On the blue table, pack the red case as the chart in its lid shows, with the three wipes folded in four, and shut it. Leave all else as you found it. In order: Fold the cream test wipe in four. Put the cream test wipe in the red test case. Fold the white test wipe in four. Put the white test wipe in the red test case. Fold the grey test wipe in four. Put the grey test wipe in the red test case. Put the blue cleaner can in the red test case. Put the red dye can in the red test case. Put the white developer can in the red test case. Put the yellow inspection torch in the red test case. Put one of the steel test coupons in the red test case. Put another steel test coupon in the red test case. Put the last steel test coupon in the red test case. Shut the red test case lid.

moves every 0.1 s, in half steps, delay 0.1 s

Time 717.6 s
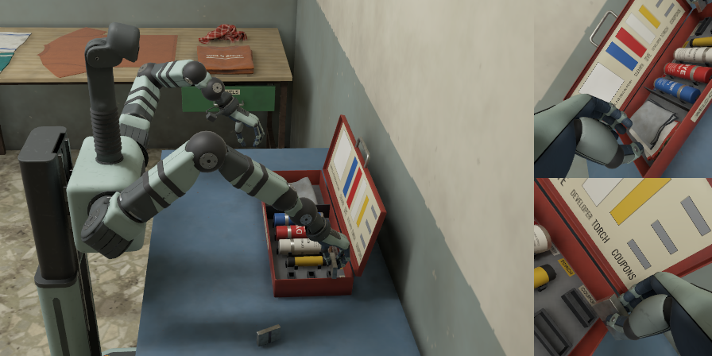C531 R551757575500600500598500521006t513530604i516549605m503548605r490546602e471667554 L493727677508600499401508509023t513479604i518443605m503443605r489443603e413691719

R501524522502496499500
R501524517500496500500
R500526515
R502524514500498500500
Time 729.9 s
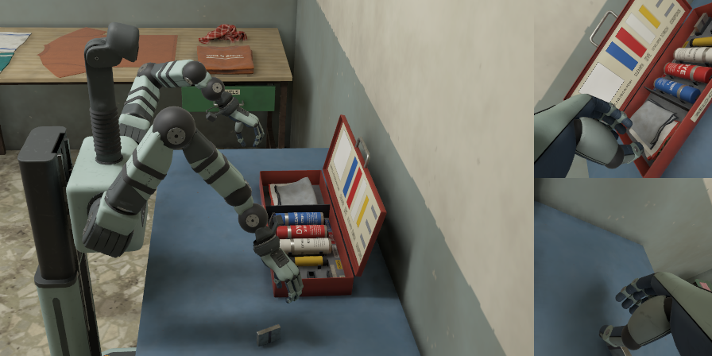C531 R519754540504600504570500429036t512515604i518564605m503564605r489565602e454653553 L493727677508600499401508509023t513479604i518443605m503443605r489443603e413691718

R471526461495524504500
R474524463495524504500
R476522467497522503500
R478520473497516503500
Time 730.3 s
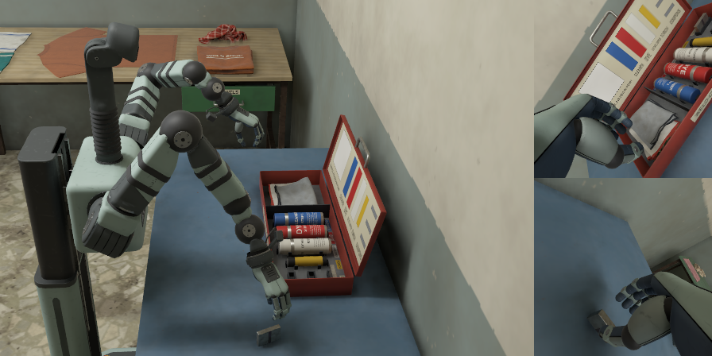C531 R513760531502600501555500416036t512515604i518564605m503564605r489565602e458655554 L493727677508600499401508509023t513479604i518443605m503443605r489443603e413691718

R485512483499510503500
R494504492
hold
hold
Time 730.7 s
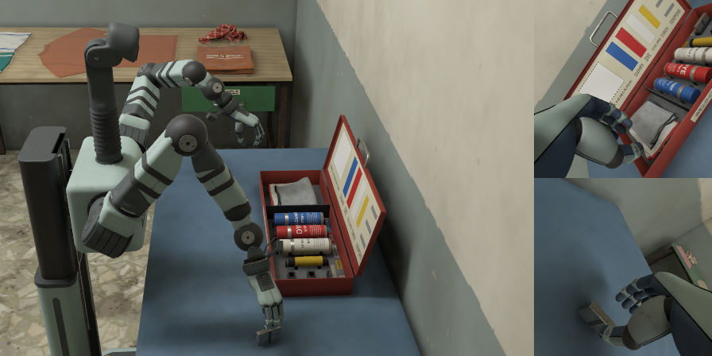C531 R510763528500600500547500412036t512515604i518564605m503564605r489565602e460657554 L493727677508600499401509509023t513479604i518443605m503443605r489443603e413691718

R498506496
R499514494
R501520493
R501522493
R500524496
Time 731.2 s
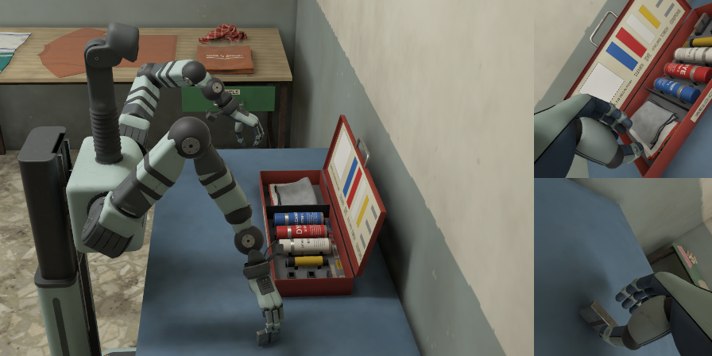C531 R510766527500600500548500412036t512515604i518564605m503564605r489565602e463659553 L493727677508600499401509509023t513479604i518443605m503443605r489443603e413691718

R499524498
R499524498
R498522496
R498520496
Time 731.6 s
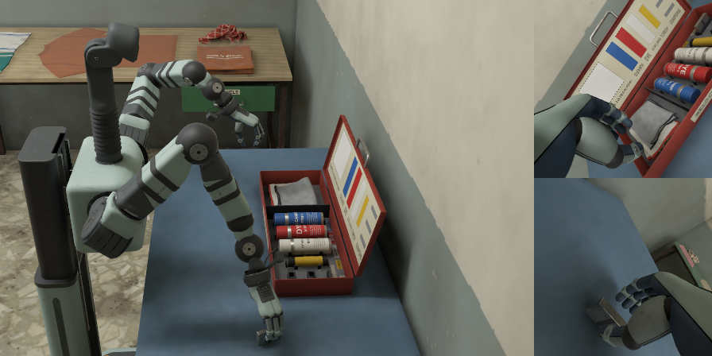C531 R511771527500600500548500412036t512515604i518564605m503564605r489565602e467662554 L493727677508600499401508509023t513479604i518443605m503443605r489443603e413691718

R497516499
R497510499
hold
hold
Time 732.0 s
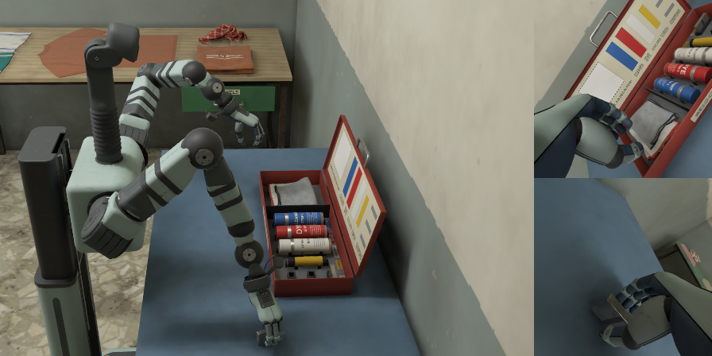C531 R511775526500600500548500412036t512515604i518564605m503564605r489565602e469665554 L493727677508600499401508509023t513479604i518443605m503443605r489443603e413691718

Rt500502500i500498500m500499500r500498500
Rt500505500i500495500m500495500r500495500
Rt500505500
Rt500505500i500495500m500496500r500495500
Rt500504500i500495500m500496500r500495500
Rt500504500i500495500m500496500r500495500
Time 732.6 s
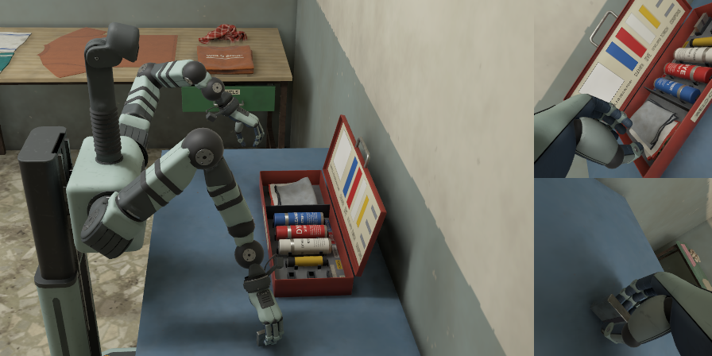C531 R511775526500600500548500412027t513520604i518559605m503559605r489560602e469665554 L493727677508600499401509509023t513479604i518443605m503443605r489443603e413691718

Rt500504500i500495500m500496500r500495500
Rt500504500i500495500m500496500r500495500
Rt500504500i500495500m500496500r500495500
Rt500504500i500495500m500496500r500495500
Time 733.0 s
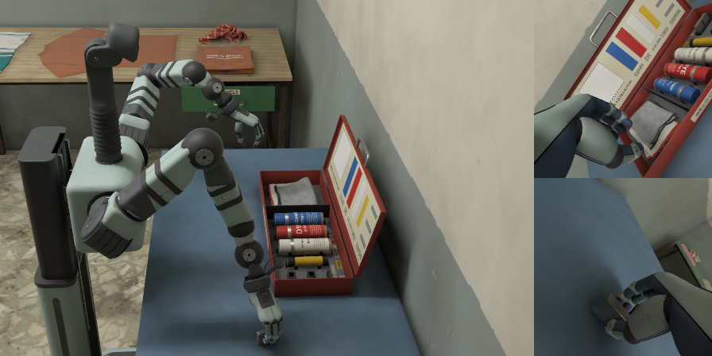C531 R511775526500600500548500412017t513524605i518553605m503555605r489554602e469665554 L493727677508600499401509509023t513479604i518443605m503443605r489443603e413691718

Rt500504500i500495500m500495500r500495500
Rt500505500i500495500m500495500r500495500
Rt499500500i500500499m500495500
Rt500500499m500495500r501500500
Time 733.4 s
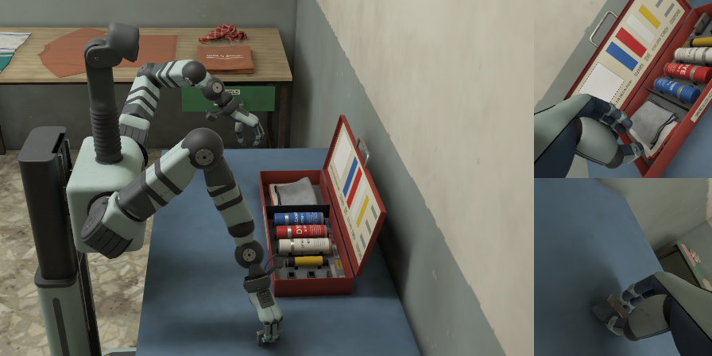C531 R511775526500600500548500412010t513527605i518549606m503550605r489549603e469665554 L493727677508600499401508509023t513479604i518443605m503443605r489443603e413691718

Rt500508498i499495499m500499500r501498499
Rt502519494i499489497m501498498r501497499
Rt503527490i499485495m501495497r500496498
Rt503528488i499484493m501494496
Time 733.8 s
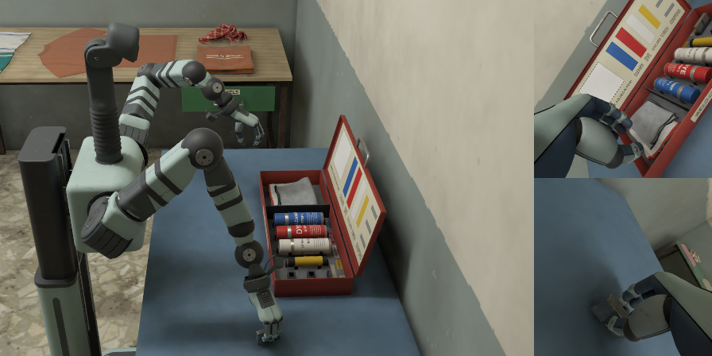C531 R511775527500600500548500412008t513527605i518548606m503548606r490547602e469665554 L493727677508600499401509509023t513479604i518443605m503443605r489443603e413691718

Rr500496498
Rm500494497
Ri497484493
hold
hold
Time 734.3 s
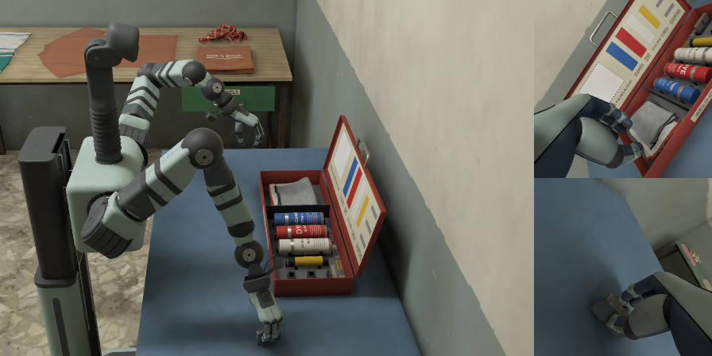C531 R511775527500600500548500412006t513529605i517548606m503548605r489547602e469665554 L493727677508600499401509509023t513479604i518443605m503443605r489443603e413691718

hold
hold
Ri501482492r501498499
hold
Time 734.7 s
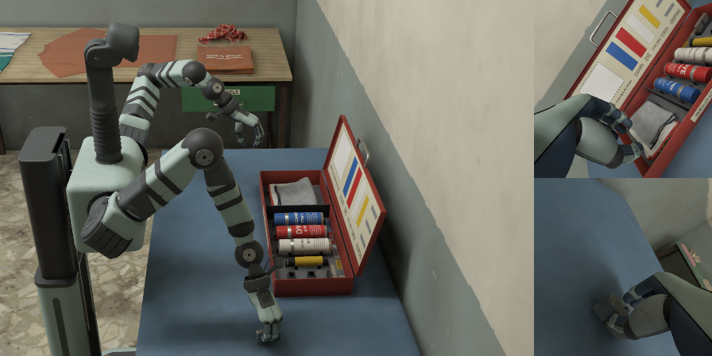C531 R511775527500600500548500412006t513529605i515548606m503547605r489546602e469665554 L493727677508600499401508509023t513479604i518443605m503443605r489443603e413691718

hold
hold
Rt501526488i496483492
hold
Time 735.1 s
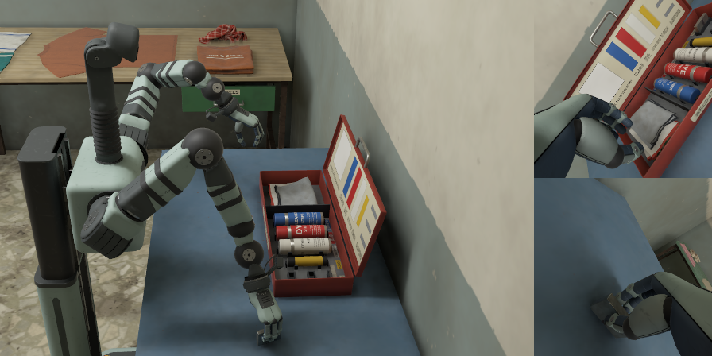C531 R511775526500600500548500412006t514528605i520547606m503547605r490547602e469665554 L493727677508600499401509509023t513479604i518443605m503443605r489443603e413691718

hold
hold
hold
R499484498
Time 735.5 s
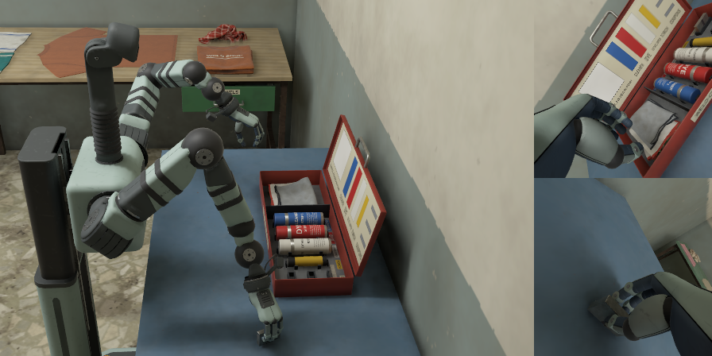C531 R511775527500600500548500412006t513527605i524545605m503547605r490548602e469665554 L493727677508600499401508509023t513479604i518443605m503443605r489443603e413691718

R499470498
R497464499
R497462499
R500462500500494500500t503528488i492485493m501495498
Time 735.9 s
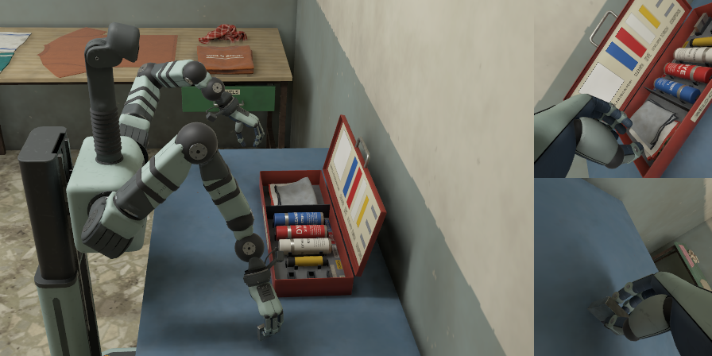C531 R511769527500600500548500412006t513527605i524544605m503547605r490548602e466661553 L493727677508600499401508509023t513479604i518443605m503443605r489443603e413691718

R502466504500488500500
R507468515502482499500
R513468527502478499500
R517470536500476500500t504528488i495483492
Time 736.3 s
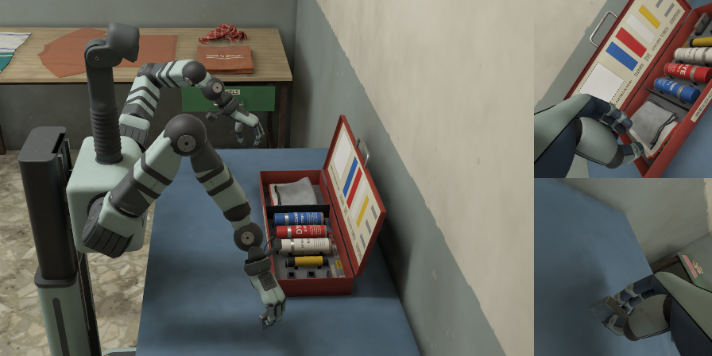C531 R512762529500600500557500418007t513527605i522545605m504547605r490548602e460656553 L493727677508600499401508509023t513479604i518443605m503443605r489443603e413691719

R520472544500476500500
R523478549500476500500
R524482548502474499500t505527488i499483492
R524486546502472499500
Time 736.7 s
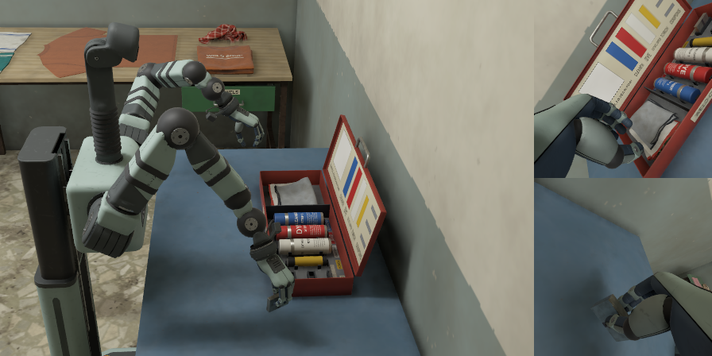C531 R517756540500600500571500430006t513528605i516547606m504547605r490546601e456654555 L493727677508600499401508509023t513479604i518443605m503443605r489443603e413691718

R522488543500472500500
R523490545500470500500i495481490r500498499
R523492549502470499500
R524494548502470499500
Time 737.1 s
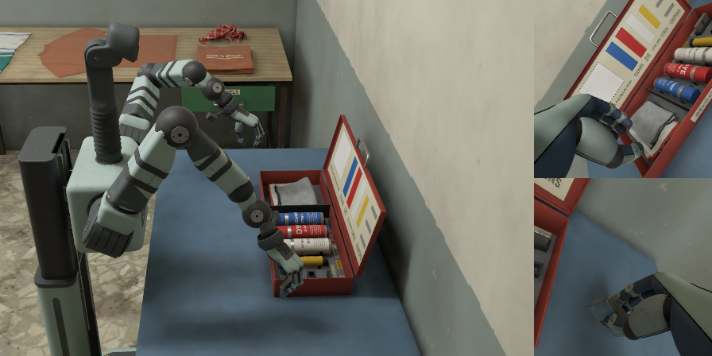C531 R523754550500600500585500447006t514528605i520546606m504547605r490547602e455654557 L493727677508600499401508509023t513479604i518443605m503443605r489443603e413691718

R524494548502470499500i497482491m499496498
R524494548502470499500
R524494546500470500500
R524494546500472500500
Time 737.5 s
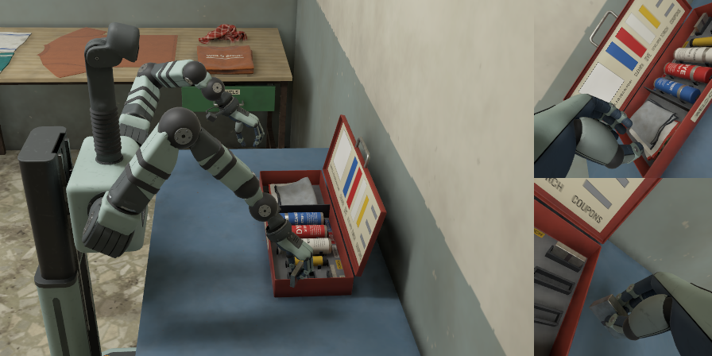C531 R528754561500600500595500468006t514528605i520547606m503547605r490547601e456655557 L493727677508600499401508509023t513479604i518443605m503443605r489443603e413691718

R524496546502472499500
R523500545502474499500
R525502544500478500500i497481490m501496498
R525506544500480500500
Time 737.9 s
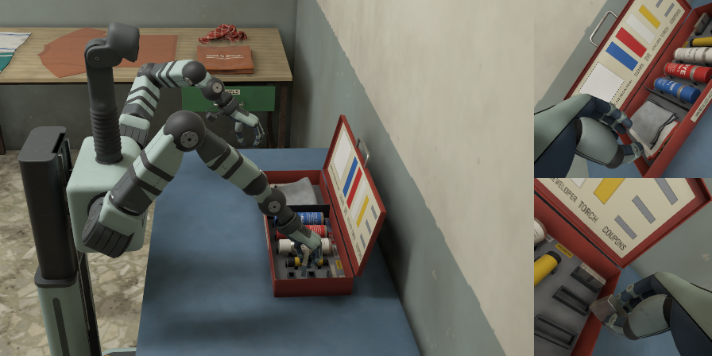C531 R534754572499600500599501488006t514528605i520547606m503547605r490547602e459657558 L493727677508600499401509509023t513479604i518443605m503443605r489443603e413691718

R523510540501482497500
R515514528501486497500i500482491r500499500
R509518515500488500500
R504522505
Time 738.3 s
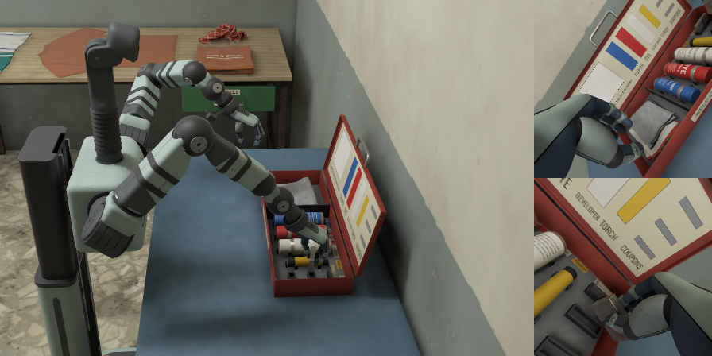C531 R539757580500600500600500501006t513528605i515548605m504547605r490546601e463661561 L493727677508600499401508509023t513479604i518443605m503443605r489443603e413691718

R500528500i502482492r500498500
R499532498
R499532498t502526489i502481492
R499520498
